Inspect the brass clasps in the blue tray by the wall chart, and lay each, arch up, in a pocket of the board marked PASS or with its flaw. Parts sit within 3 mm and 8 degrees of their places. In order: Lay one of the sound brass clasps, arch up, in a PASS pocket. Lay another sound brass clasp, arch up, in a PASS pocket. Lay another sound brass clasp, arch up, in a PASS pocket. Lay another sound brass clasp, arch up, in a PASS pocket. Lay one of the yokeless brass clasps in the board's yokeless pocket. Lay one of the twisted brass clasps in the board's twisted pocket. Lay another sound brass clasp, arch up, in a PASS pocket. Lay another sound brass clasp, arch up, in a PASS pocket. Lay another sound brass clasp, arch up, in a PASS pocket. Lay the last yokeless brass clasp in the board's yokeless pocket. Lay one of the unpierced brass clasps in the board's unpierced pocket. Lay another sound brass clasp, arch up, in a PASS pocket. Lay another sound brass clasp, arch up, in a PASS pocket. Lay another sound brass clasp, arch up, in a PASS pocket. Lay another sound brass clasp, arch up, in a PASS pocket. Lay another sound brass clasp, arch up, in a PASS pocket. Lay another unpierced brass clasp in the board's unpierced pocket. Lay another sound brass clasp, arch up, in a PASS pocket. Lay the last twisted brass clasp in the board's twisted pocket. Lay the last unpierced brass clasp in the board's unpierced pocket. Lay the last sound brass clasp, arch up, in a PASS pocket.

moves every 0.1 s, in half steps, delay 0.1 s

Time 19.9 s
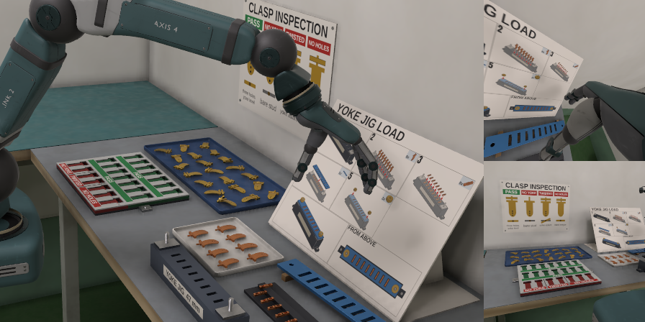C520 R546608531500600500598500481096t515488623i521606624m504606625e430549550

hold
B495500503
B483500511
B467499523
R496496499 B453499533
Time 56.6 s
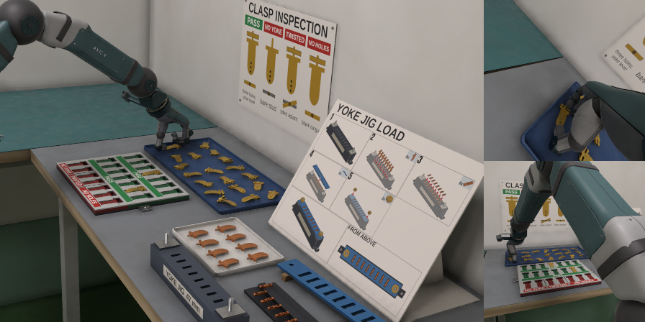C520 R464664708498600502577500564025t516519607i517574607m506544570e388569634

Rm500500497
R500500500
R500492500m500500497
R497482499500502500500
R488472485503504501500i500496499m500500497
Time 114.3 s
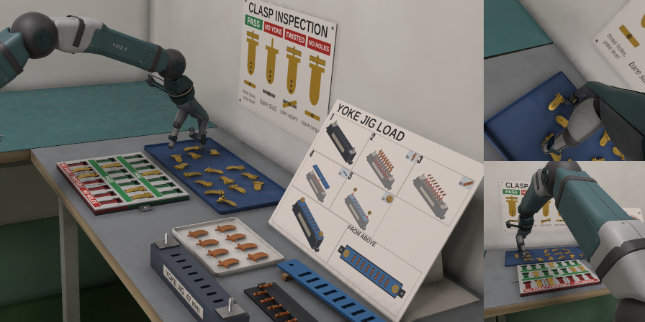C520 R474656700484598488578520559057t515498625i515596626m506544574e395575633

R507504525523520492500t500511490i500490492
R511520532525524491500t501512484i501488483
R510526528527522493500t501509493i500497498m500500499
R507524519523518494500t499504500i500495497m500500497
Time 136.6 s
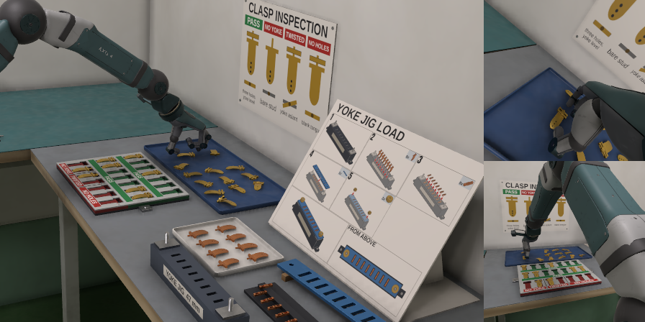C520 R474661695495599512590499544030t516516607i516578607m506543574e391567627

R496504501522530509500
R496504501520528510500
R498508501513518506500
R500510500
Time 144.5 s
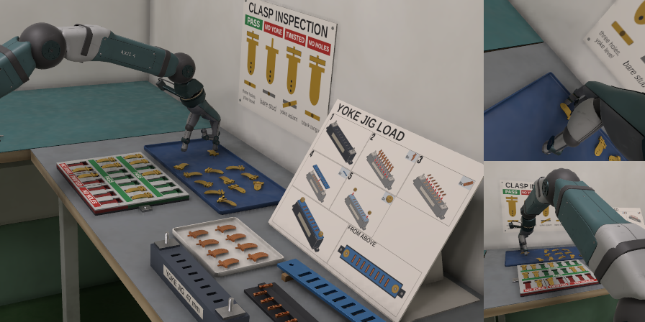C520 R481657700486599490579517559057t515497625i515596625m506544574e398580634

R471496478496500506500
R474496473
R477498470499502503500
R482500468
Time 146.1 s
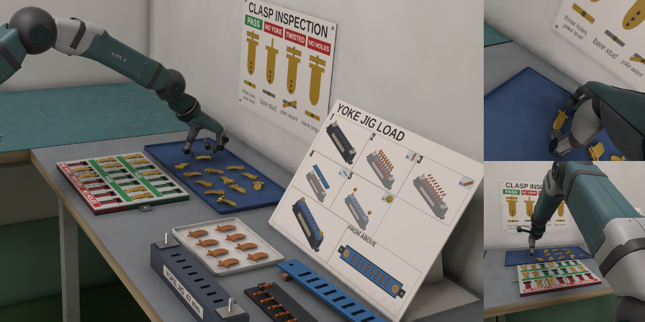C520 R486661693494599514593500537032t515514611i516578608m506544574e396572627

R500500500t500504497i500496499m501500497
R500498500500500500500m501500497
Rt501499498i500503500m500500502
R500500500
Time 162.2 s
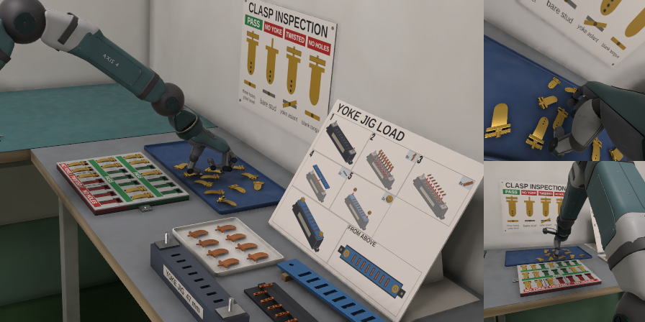C520 R491661659497599512598500522030t516516607i516578608m506543574e395564613

R500502500502502499500
R500510500504504501500
R501518497504506501500
R501518497
R500512500
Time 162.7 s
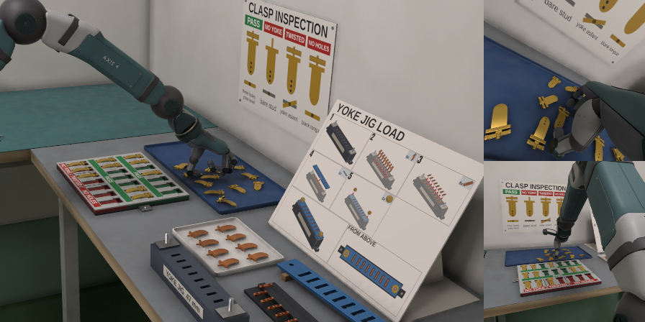C520 R491663659497599515598500519030t516515607i516578608m506543574e396565613

hold
Rt501504499i501495500
Rt501505499
Ri501495500
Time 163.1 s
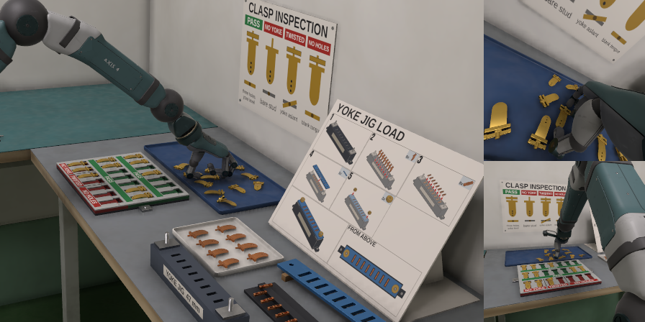C520 R491664659497599515598500519027t516517607i516576608m506543574e396565614

Rt500501500i500499500
Rt500502500i500497499m500500499
Rt500503500i500496499m500500497
Rt500503499
Rt500504499m500500497
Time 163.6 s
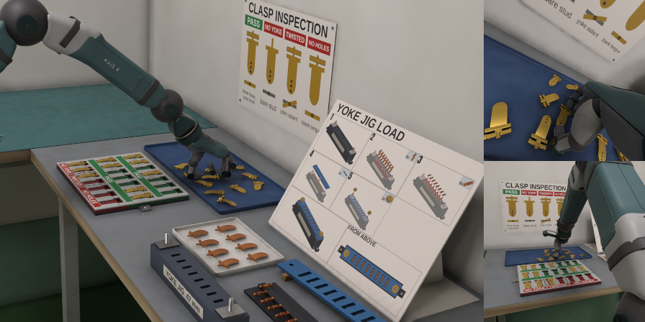C520 R491664659497599515598500519025t516518607i516574607m506543571e396565614

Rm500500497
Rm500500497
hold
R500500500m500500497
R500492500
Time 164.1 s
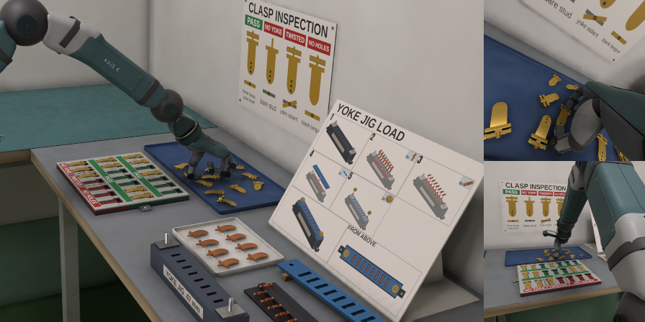C520 R491664659497599515598500519025t516519607i516574608m506544568e396565614

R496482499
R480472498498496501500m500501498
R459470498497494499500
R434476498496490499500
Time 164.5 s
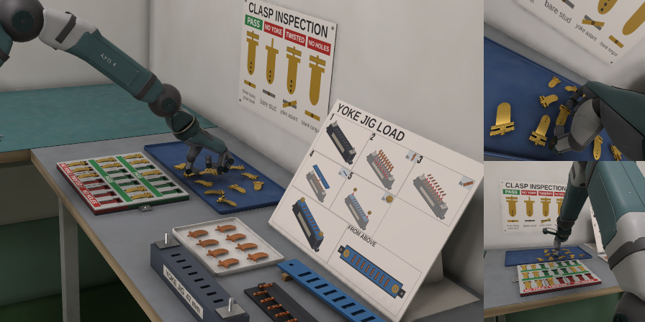C520 R486659658498599514598499522022t516521606i517572607m506545565e392561612

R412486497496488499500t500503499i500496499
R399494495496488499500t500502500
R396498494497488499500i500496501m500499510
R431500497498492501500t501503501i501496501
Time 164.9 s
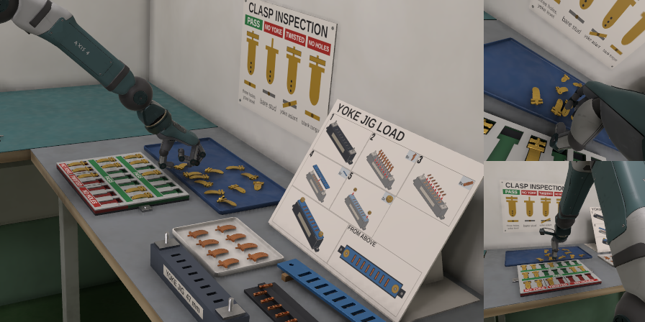C520 R468657657498599511596499529018t516523606i517569607m506544567e380551609

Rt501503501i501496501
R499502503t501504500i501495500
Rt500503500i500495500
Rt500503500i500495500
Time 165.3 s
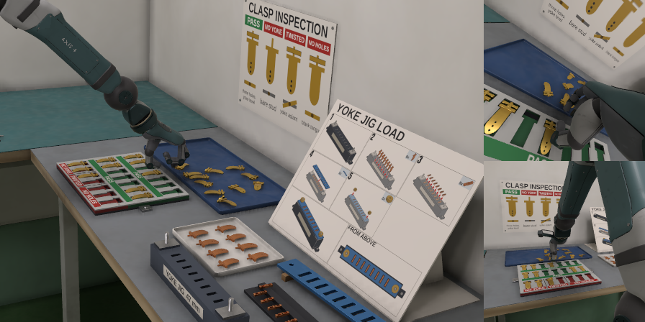C520 R464657657497599511595500531011t517527607i518563608m506543574e378550609

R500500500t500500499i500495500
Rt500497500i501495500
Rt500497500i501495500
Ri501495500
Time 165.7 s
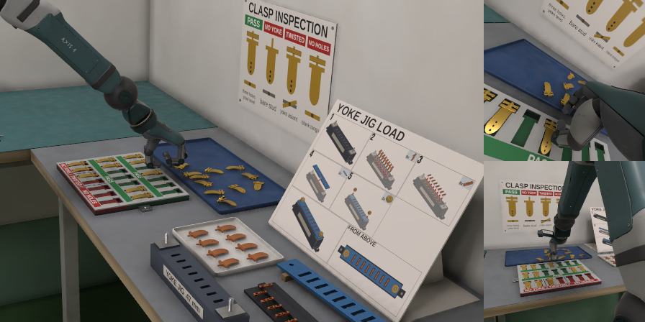C520 R464657657497599511595500531009t517526606i519557608m506544574e378550609

Rt500501500i499505500
R500492500499498498500t499490501i497523499
R502484499497496499500
R508474493495494498500t499492500i498514499
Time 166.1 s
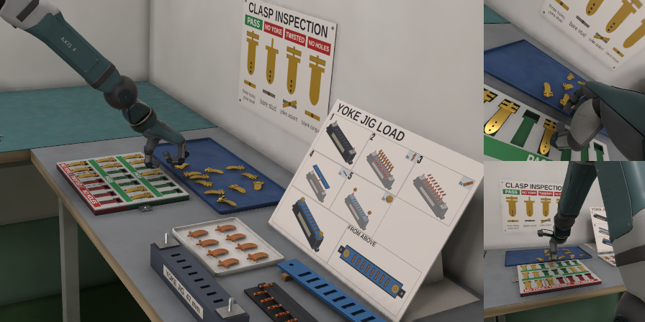C520 R464656657497599510595499532025t516519607i517574608m506544574e377550609

R518466485490492497500t499497500
R528466477490492497500
R533474473490494497500t500499500
R527484475491494499500
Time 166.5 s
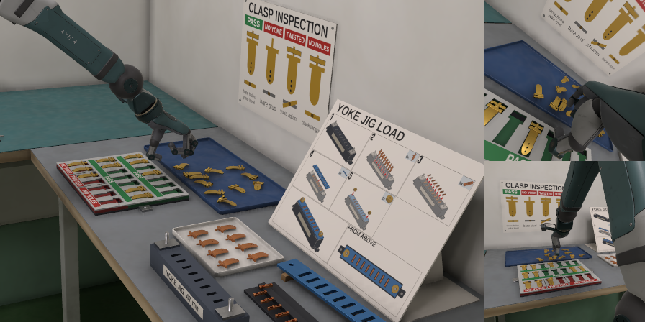C520 R470650653499600503593500537030t516516607i516578607m506544574e377549607

R519490483493494498500
R509494490
hold
hold
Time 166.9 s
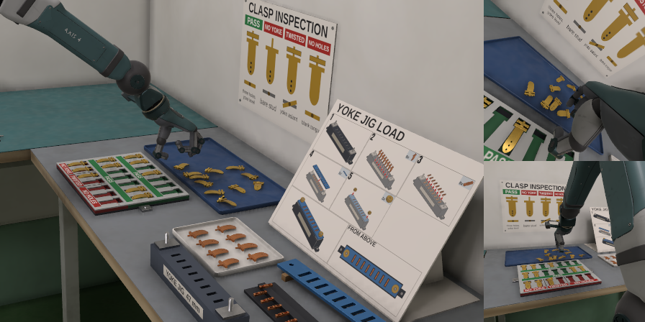C520 R472648650500600500592500539030t516516607i516578607m506544574e378550606

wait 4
R492502501499500503500
R479502501498498507500t499497505i499505508
R462502501495496510500t500492513i499515518
R445504500494496513500t497484516i500516516
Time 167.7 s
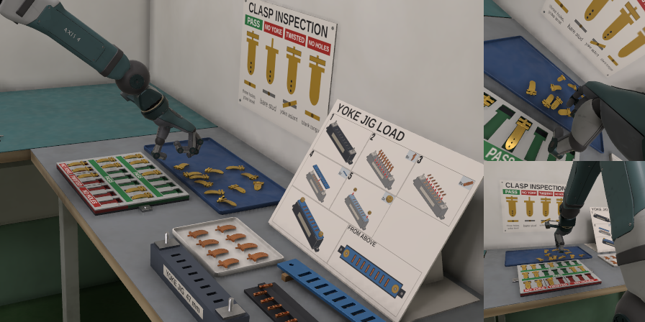C520 R469649650497600499592503539034t516514611i515582614m506544574e376549606

R424506501494494513500t498486511
R413506501494492513500t501493504
R418506501494492513500t502498501
R433506502494494513500t501499500
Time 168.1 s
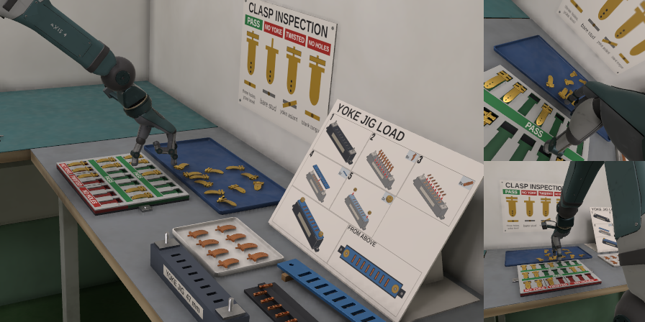C520 R453650650489599494589513544055t515499625i515596626m506544574e368545604

R456508501494496513500
R473508501495496510500
R488506502498498505500
hold
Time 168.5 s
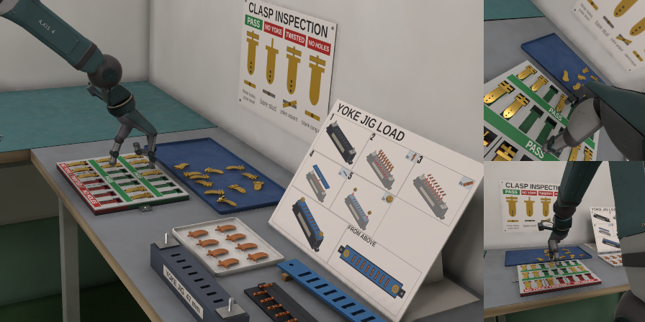C520 R445651650482598490586521546056t515498625i515596626m506544574e366545604

R499504503
R501508502
R500510500
hold
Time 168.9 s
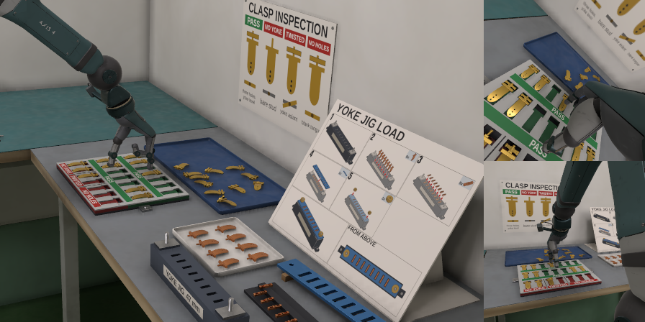C520 R445653650482598490586521546056t515498625i515596626m506544574e367545605

R500502500
hold
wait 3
R500502500
R499504498
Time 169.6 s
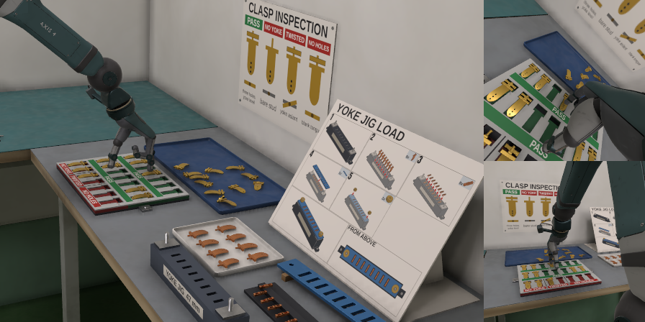C520 R445653650482598490586521546056t515498625i515596626m506544574e367545605

R499504498
R500504500
hold
hold
R500502500i500500499
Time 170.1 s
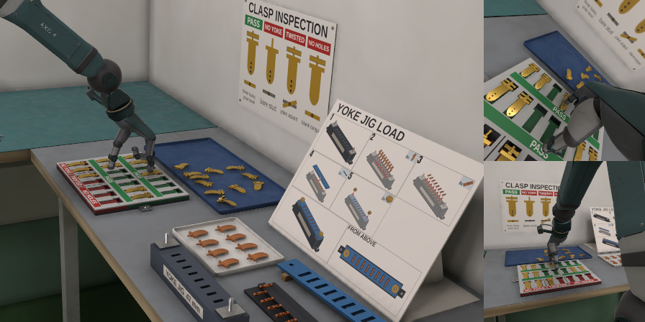C520 R445654650482598490587521546056t515498625i515596626m506544574e367545605

R502502499
hold
R502502499
R503502501
R504502501
